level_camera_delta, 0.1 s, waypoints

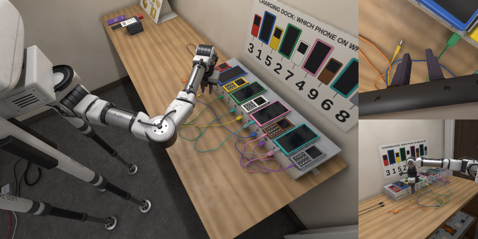R 49 673 619, 3 100 5, 94 -1 -34, 27. Base. Camera 737, -11 82 56, 99 13 0

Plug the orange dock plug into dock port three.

R455500555498462501500 B500500500
